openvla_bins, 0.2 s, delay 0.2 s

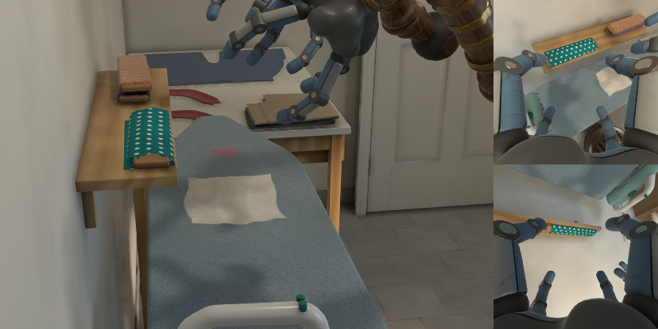R 13 -222 1287, -58 79 -20, -1 -25 -97, 149, tips 0 -85 179, 85 0 179, 0 84 179, -85 0 179. L 40 -145 1101, -69 48 55, -21 -85 48, 149, tips 0 85 179, 85 0 179, 0 -84 179, -84 0 179. Base. Camera 1563, -1 -92 -38

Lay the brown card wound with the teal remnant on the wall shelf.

129 128 128 128 128 128 196 128 128 128 128 128 128 128 128 128 128 128 128 129 128 127 128 128 128 195 128 128 128 128 128 128 128 128 128 128 128 128 128 128 128
